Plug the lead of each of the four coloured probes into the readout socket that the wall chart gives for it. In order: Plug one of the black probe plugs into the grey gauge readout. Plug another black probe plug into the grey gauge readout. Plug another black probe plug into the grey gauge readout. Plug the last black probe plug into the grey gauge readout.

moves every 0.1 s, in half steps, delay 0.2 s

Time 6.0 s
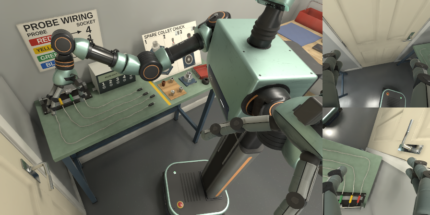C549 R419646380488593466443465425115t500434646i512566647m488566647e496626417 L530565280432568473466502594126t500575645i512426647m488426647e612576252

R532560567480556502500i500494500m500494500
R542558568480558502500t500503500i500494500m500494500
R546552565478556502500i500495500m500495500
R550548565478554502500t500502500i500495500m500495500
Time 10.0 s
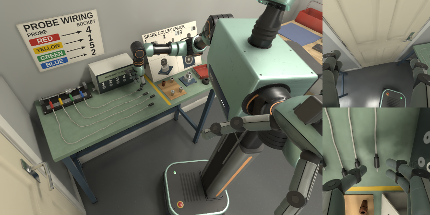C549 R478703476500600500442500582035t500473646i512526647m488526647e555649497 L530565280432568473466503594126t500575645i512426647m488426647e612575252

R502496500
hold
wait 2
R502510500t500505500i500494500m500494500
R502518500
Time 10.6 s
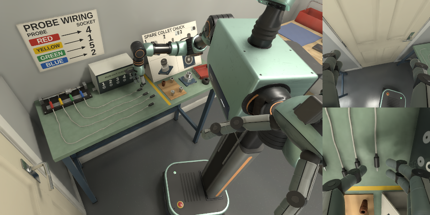C549 R478703476500600500442500582035t500473646i512526647m488526647e555649497 L530565280432568473466503594126t500575645i512426647m488426647e612575252

R500522502t500505500i500494500m500494500
R500520502t500506498i500495498m500495498
R500520500t500501500i500499500m500499500
R502520500t500501500
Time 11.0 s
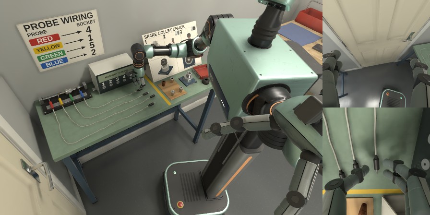C549 R478707476500600500442500582024t500479646i512520647m488520647e555650495 L530565280432568473466503594126t500575645i512426647m488426647e612575252

R502522500t500499501
R502524500
R504524502
R506520501500500500500i500499500
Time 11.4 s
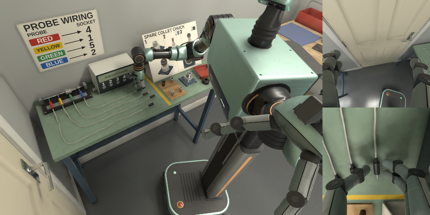C549 R478712476500600500442500582023t500480645i512520647m488520647e556653492 L530565280432568473466503594126t500575645i512426647m488426647e612575252

R506512501m500499500
Rt500504500i500495500m500495500
Rt500505500
R504510502i500495500m500495500
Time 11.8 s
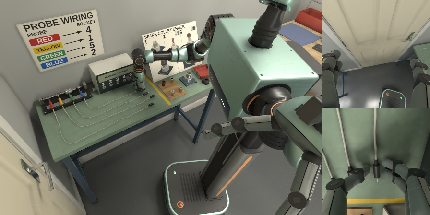C549 R478714476499600500442499581022t500480645i512519647m488520647e556654491 L531565280432568473466502594126t500575645i512426647m488426647e612575252

Rt500505500i500495500m500495500
Rt500505500i500495500m500495500
Rt500505500i500495500m500495500
Rt500501500i500499500m500499500
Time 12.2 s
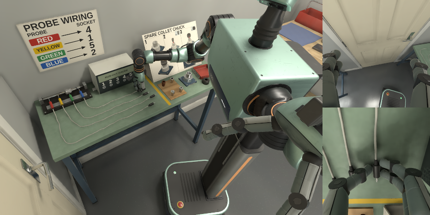C549 R478714476500600500442500581012t500485645i512514647m488514647e556654491 L531565280432568473466502594126t500575645i512426647m488426647e612576251

Rt500510496i500493497m500493497
Rt500519490i500486493m500486493
Rt500526486i500480491m500481491
hold
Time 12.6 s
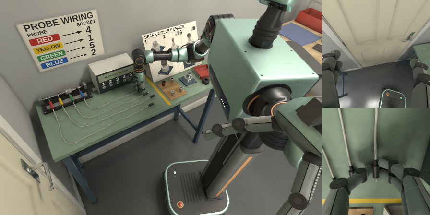C549 R478714476500600500442500581008t500486645i512511646m488512646e556654491 L531565280432568473466502594126t500575645i512426647m488426647e612576251

Rt500523488i500482492
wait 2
R502488504500496498500
R500470502500492498500
R492460495500486500500t500521489i500484492m500485493
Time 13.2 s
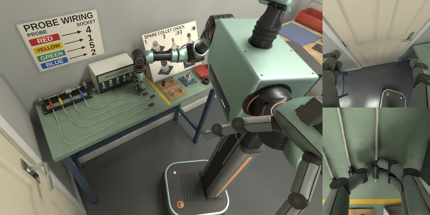C549 R478714476500600500442500581006t500487644i512510646m488511645e556654491 L531565280432568473466502594126t500575645i512426647m488426647e612575252

R487462491500480500500t500516493i500488495m500489496
R479470486500468502500
R473482483500460500500m500488495
R466488481500454500500
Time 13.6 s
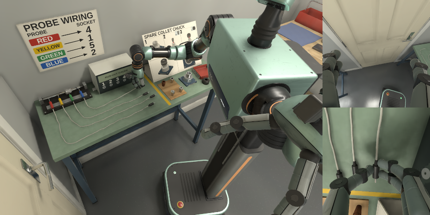C549 R476707475500600500432500573006t500487644i512511646m488511646e554653492 L530565280432568473466503594126t500575645i512426647m488426647e612575252

R460490478500450500500
R456492478500446500500
R456492478500446500500
R458490478500446500500
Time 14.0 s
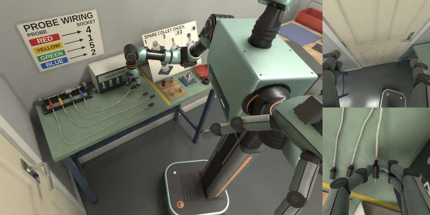C549 R468704470501600500410501544007t500487645i512511646m488511646e547657484 L530565280432568473466503594126t500575645i512426647m488426647e612575252

R458488476500446502500
R458490476502448502500
R458490478502446500500
R460490480500446500500
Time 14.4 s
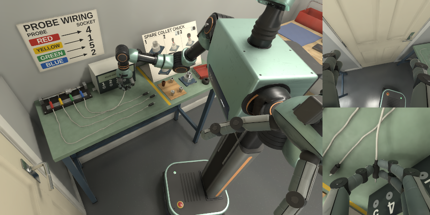C549 R458703465500600500400500505007t500487645i512511646m488511646e537659474 L530565280432568473466503594126t500575645i512426647m488426647e612575252

R459492482500446502500
R465498489500452502500
R468502495500456500500
R475508508500462500500
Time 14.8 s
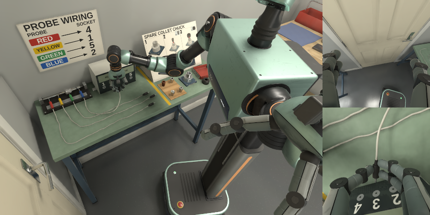C549 R449701461500600500406500465007t500487645i512511646m488511646e528658466 L530565280432568473466503594126t500575645i512426647m488426647e612575252

R478514518500468500500
R484514521500478502500
R493510515500486502500
hold
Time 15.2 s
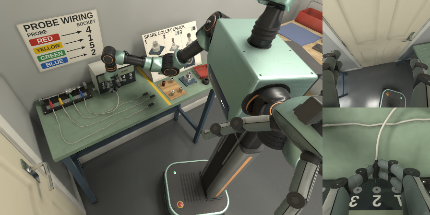C549 R443704463501600500419501442007t500487645i512511646m488511646e522656463 L530565280432568473466503594126t500575645i512426647m488426647e612576252

hold
hold
R495496512
R490494521
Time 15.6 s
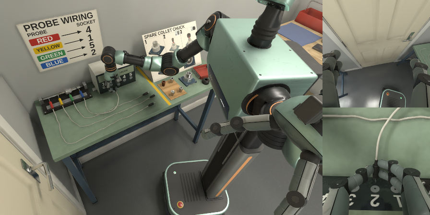C549 R442705464500600500421500438007t500487645i512511646m488511646e521655464 L530565280432568473466503594126t500575645i512426647m488426647e612576252

R488496521
R493498515
R493498513
R495498512
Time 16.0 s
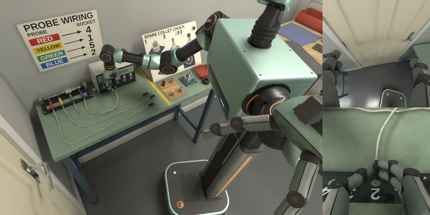C549 R440705467500600500421500438007t500487645i512511646m488511646e519654465 L530565280432568473466503594126t500575645i512426647m488426647e612576252

R495496510t500518491i500486494m500487494
Rt500520490i500484493m500485493
Rt500522488i500482492m500483492
Rt500523487i500482491
